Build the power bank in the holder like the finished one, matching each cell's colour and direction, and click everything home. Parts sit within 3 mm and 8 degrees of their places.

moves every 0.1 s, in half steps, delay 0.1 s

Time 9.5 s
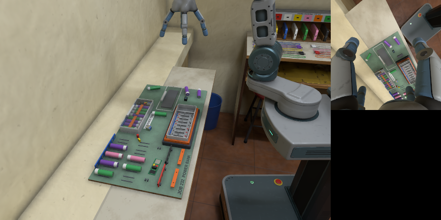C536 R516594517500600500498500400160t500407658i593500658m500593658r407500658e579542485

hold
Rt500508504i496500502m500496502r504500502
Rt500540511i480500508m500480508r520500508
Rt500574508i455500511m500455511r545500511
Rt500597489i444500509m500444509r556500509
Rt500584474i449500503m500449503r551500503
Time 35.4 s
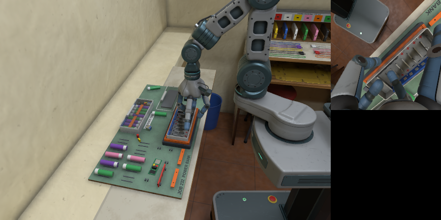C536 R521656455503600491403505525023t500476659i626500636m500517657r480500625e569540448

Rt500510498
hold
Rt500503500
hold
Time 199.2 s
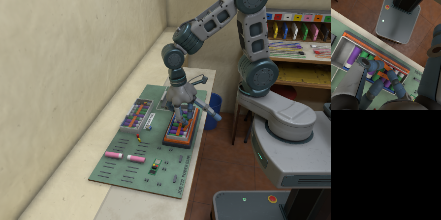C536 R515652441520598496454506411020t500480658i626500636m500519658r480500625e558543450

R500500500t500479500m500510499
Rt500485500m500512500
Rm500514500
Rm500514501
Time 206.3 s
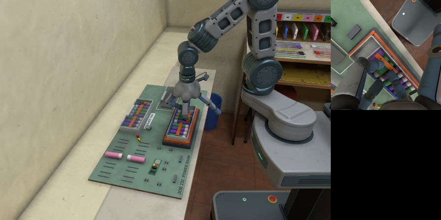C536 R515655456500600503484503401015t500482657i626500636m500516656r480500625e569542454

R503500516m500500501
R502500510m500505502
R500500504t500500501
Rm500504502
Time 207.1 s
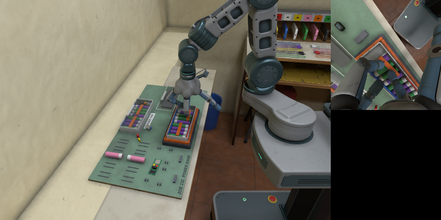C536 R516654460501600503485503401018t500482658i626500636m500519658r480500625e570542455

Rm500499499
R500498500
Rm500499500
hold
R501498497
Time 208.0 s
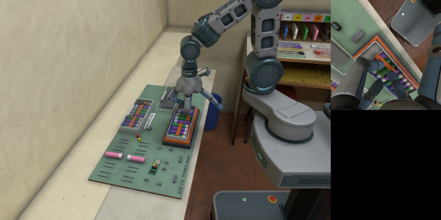C536 R518652457499600498482498402018t500482658i626500636m500518658r480500625e574541455

hold
hold
Rt500488500m500510499
Rt500480500
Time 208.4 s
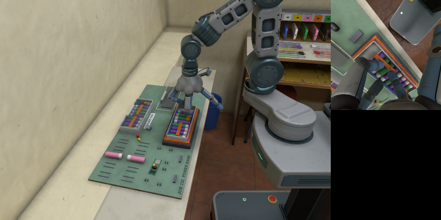C536 R517652457499600497482497402021t500479658i626500636m500520658r480500625e574541456

Rt500479500m500510499
Rt500476500m500513500
Rt500482500m500515501
Rm500516501
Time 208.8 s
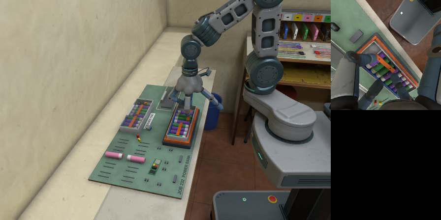C536 R517652457499600497482497402065t500451658i626500636m500535657r480500625e574541456

Rm500516500
Rm500514500
hold
hold
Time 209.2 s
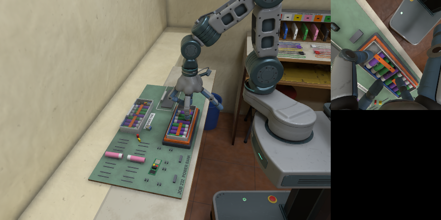C536 R517652457499600497482497402086t500446658i626500636m500551658r480500625e574541456

R500516500
R501530497502500499500
R501530497
R499520498
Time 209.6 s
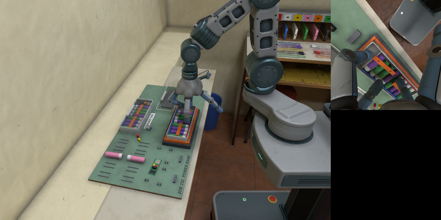C536 R517656457500600498482498402088t500446658i626500636m500553658r480500625e570542455

R500510500
Rm500502500
Rm500505501
Rm500507501
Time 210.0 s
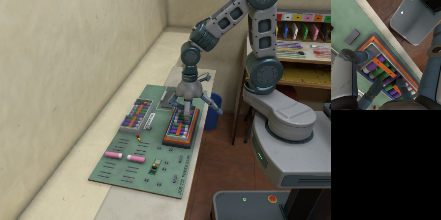C536 R517658457500600498482498402086t500446658i626500636m500551657r480500625e569542456

Rm500509501
Rt500512500m500504501
Rt500513500m500495501
Rm500491501
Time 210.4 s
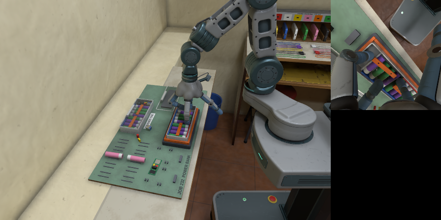C536 R517658457500600498482498402077t500455658i626500636m500551658r480500625e569542456

Rm500488500
Rt500503499m500487499
Rt500505498m500487497
Rt500507497m500488496
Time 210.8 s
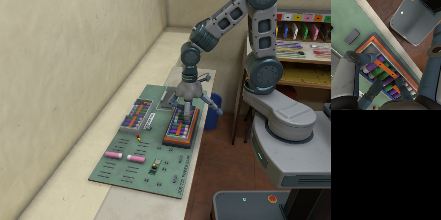C536 R517658457500600498482498402072t500456658i626500636m500547659r480500625e569542455

Rt500510496m500491496
Rt500512496m500492496
Rt500512497
hold
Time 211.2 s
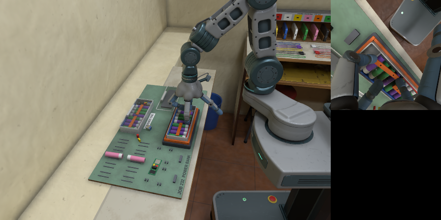C536 R517658457500600498482498402071t500460656i626500636m500550657r480500625e569542455

hold
hold
R500496500
R500494500
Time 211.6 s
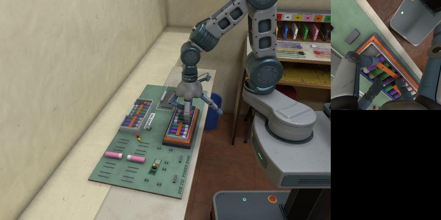C536 R517657457500600498482498402058t500467655i626500636m500544655r480500625e569542455

R500492500498504501500t500490504m500504504
R499490503496508500500t500490504m500505504
R495494504496508500500m500507503
Rt500498500
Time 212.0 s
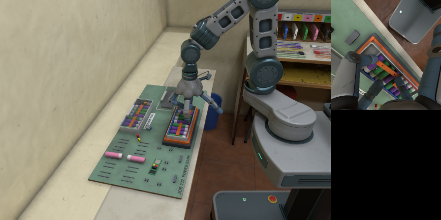C536 R517656457500600496478496403069t500459658i626500636m500547658r480500625e570542456

Rm500501499
hold
R501496497500502500500m500499499
R503486492502506499500
R507482486504512500500
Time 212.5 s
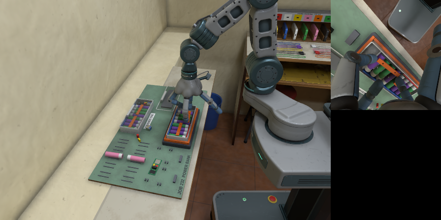C536 R517655457499600496476496403070t500459658i626500636m500547657r480500625e571541456

R510490480506518499500
R510500480505518497500
R506504488504510498500
hold
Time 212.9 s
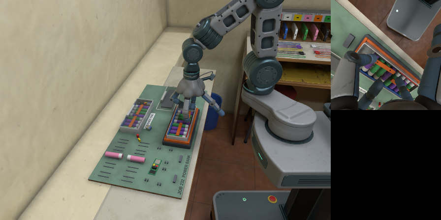C536 R519653453500600500465500406069t500459658i626500636m500547657r480500625e573541454

R500500500
hold
Rt500506500m500488500
hold
hold
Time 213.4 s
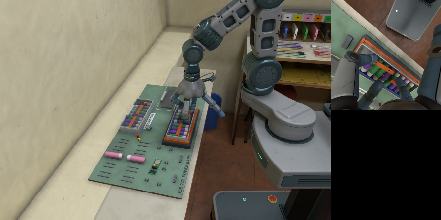C536 R519653453500600500465500406062t500462658i626500636m500542657r480500625e573541454

Rt500502500m500495500
hold
hold
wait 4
Rt500507500m500494500
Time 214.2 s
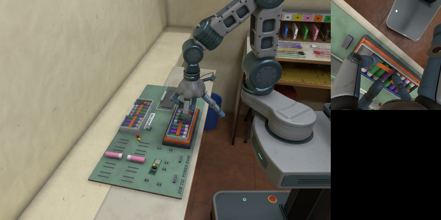C536 R519653453500600500465500406051t500465658i626500636m500535657r480500625e573541454

hold
Rt500505500
hold
hold
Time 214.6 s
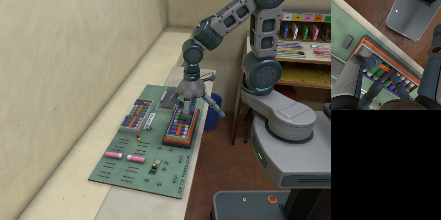C536 R519653453500600500465500406039t500471658i626500636m500529657r480500625e573541454

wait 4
R498506496
R499510494498502501500e492504506
R499510494e495504509
R501508497
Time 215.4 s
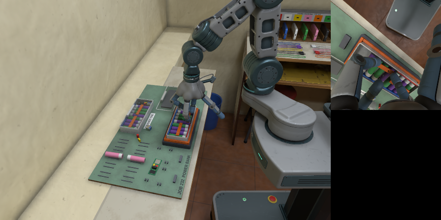C536 R519655452500600499464499407039t500471658i626500636m500529657r480500625e572541454

hold
hold
hold
R500500504500498500500
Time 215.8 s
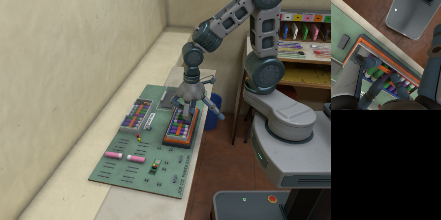C536 R519656452500600499464499407039t500471658i626500636m500529657r480500625e572541455

R499500507500496500500
R499500512500494500500
R498500514500494500500m500499500
R499500516500494500500
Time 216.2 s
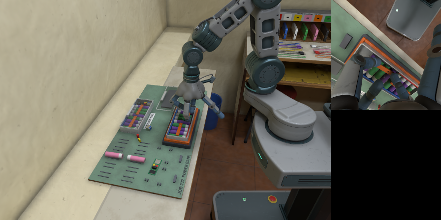C536 R518656454500600499468499405039t500471658i626500636m500529657r480500625e572542455

R499500516500494500500
R498500514500494500500
R498500514500494500500
R500500513500494500500
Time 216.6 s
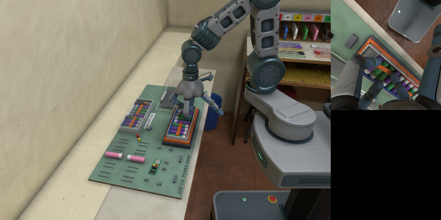C536 R518656458500600499472499404038t500471658i626500636m500528657r480500625e571542456

R500500513500496500500
R499500512500496500500
R498500510
R501498506500498500500m500501500
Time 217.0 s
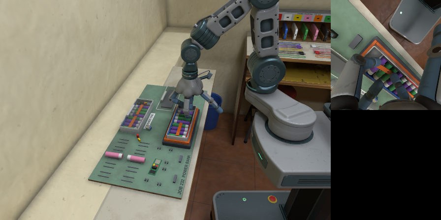C536 R518656460500600498475499403038t500471658i626500636m500528657r480500625e571542457

hold
R500500500
hold
hold
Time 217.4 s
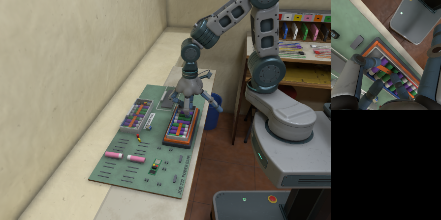C536 R518656460500600499475499403038t500471658i626500636m500529657r480500625e571542457

Rm500499500
hold
R499498498
R499496498
R502486499500502500500
R501480502500510500500
R501484506500532500500
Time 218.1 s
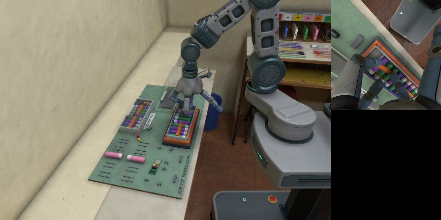C536 R518654460500600499474499403038t500471658i626500636m500528657r480500625e573542457

R500492513500554500500
R498498519502574499500
R497500521502584499500
R497500521500588500500
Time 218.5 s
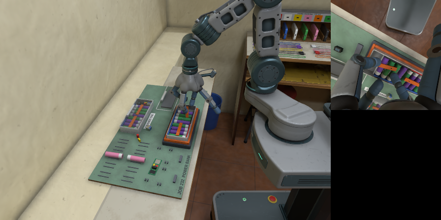C536 R518652463500600499435499424038t500471658i626500636m500528657r480500625e573541457

R498500523500590500500
R500500522500586500500
R499502521501580497500
R499500516501564497500e494502507
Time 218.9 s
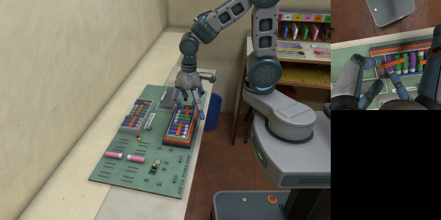C536 R517652468500600500402499478038t500471658i626500636m500528657r480500625e572541457

R499500512500546500500
R501500506501526502500
hold
R499500498500500500500
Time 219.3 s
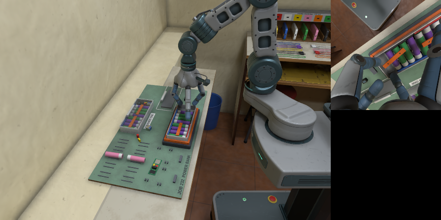C536 R517652470500600500400500508038t500471658i626500636m500528657r480500625e572541458

hold
Rt500511500m500490500
hold
hold
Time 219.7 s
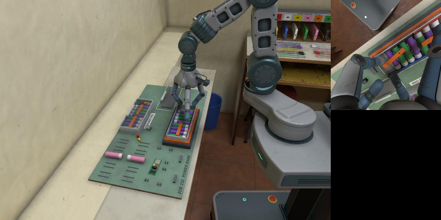C536 R517652470500600500400500508029t500476658i626500636m500524658r480500625e572541458

hold
hold
hold
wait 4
R500516500
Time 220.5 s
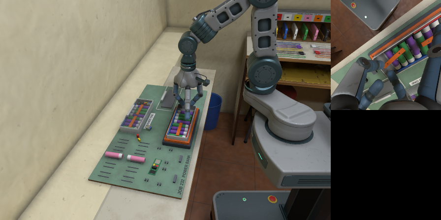C536 R517652470500600500400500508017t500482658i626500636m500518657r480500625e572541458

R498530501
R498530501
R501522502
hold
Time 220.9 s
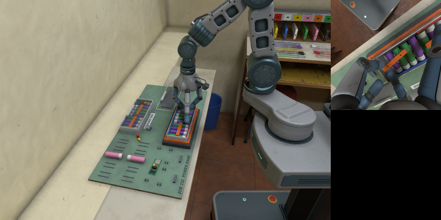C536 R517657470500600500400500508017t500482658i626500636m500518657r480500625e567542459

R500502500
hold
hold
R500500500t500504500m500496500
hold
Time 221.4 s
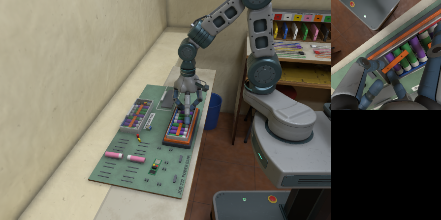C536 R517658470500600500400500508016t500483658i626500636m500518657r480500625e567543459

Rm500496500
hold
Rt500501500m500498500
Rt500502499m500497500
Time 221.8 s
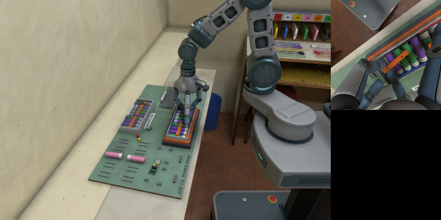C536 R517658470500600500400500508010t500486658i626500636m500515658r480500625e567543459

Rm500496499
Rt500503499m500495498
Rt500503499m500494497
hold
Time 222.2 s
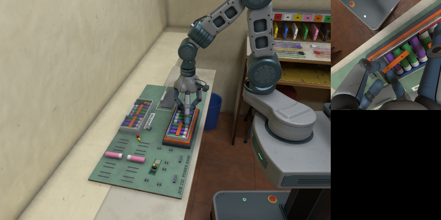C536 R517658470500600500400500508009t500486658i626500636m500514658r480500625e567543459

hold
Rt500504499m500496499
Rt500506499m500495499
Rt500508499m500493498
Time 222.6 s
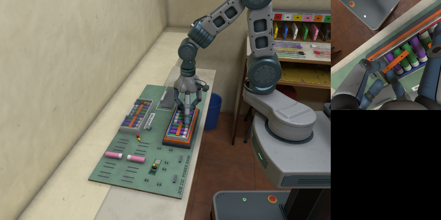C536 R517658470500600500400500508008t500487658i626500636m500514659r480500625e567543459

Rt500509498m500490497
Rt500509496m500487495
Rt500508494m500484492
hold
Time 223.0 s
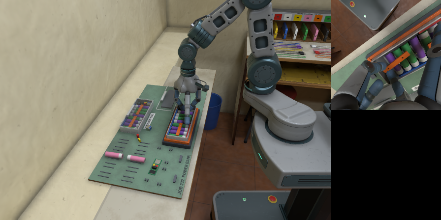C536 R517658470500600500400500508007t500489659i626500636m500515660r480500625e567543459

hold
Rt500500499m500496497
Rm500495496
Rm500495495
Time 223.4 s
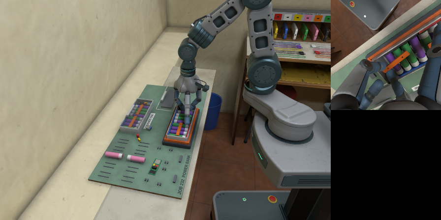C536 R517658470500600500400500508009t500487658i626500636m500514659r480500625e567543459

Rt500503499m500493495
Rt500506498m500491494
R500498500t500508498m500490495
R500496500
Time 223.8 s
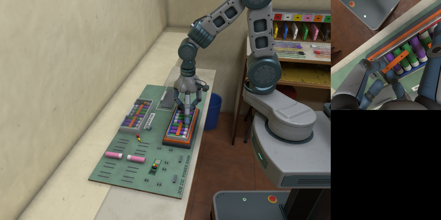C536 R517658470500600500400500508007t500487659i626500636m500513657r480500625e567542459

R500494500
R500492500t500502498m500498501
R500490500t500503496m500496501
R500488500t500503495m500493500
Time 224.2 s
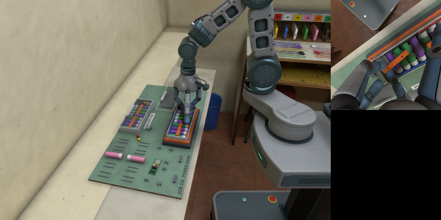C536 R517657470500600500400500508009t500487658i626500636m500515659r480500625e568542458

R500488500t500504495m500490498
R500490500t500505497m500487495
Rt500507499m500486492
hold
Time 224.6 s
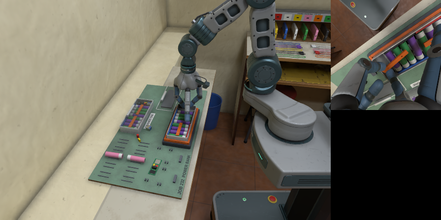C536 R517655470500600500400500508007t500487657i626500636m500513660r480500625e570542458

hold
R497500493504506503500t500503500m500499497
R495500485510512506500t500504499
R493498477513518509500t500506498m500499497
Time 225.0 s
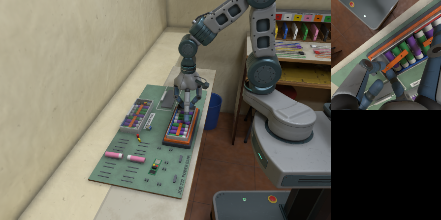C536 R516655469498600503401497512009t500487659i626500636m500515659r480500625e571541456

R492498473516520510500t500507496m500495495e515496484
R493498475516520510500t500507496m500491495e510498489
R494500478515516508500t500506496m500487494e502500490
R495504485510510506500e497502495
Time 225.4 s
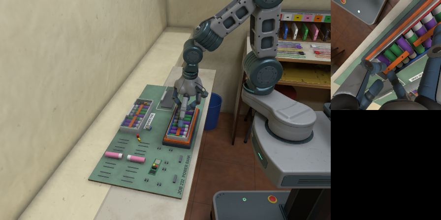C536 R515654464492598515404488525007t500490657i626500636m500516658r480500625e573541453

R497506493
R501504497500502500500
hold
hold
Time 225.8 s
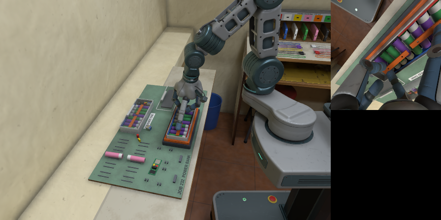C536 R514655463491598517405487527007t500489657i626500636m500515658r480500625e572541453

hold
R500500500499500498500
R500502500497500495500
R501502502497500493500
R501502502497500493500e493506508
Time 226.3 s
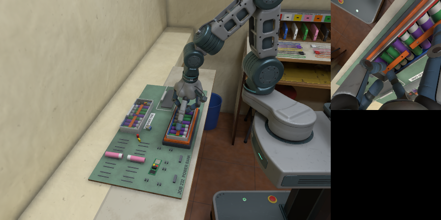C536 R515655463493598516404489527007t500489657i626500636m500515658r480500625e570541453

hold
hold
hold
R502502499499502498500
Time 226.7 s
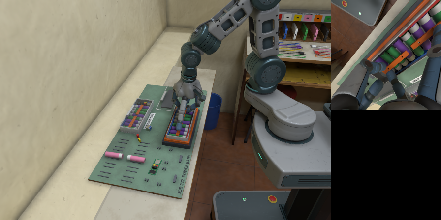C536 R515656463496599515404492527007t500489657i626500636m500515658r480500625e570542454

R502502499
R499502498499500498500
hold
R500502500
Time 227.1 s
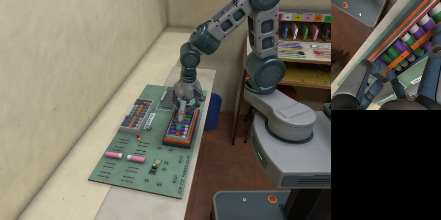C536 R515656463497599514404493528007t500489657i626500636m500515658r480500625e569542454

hold
R500502500
Rt500499501m500494500
Rm500491499
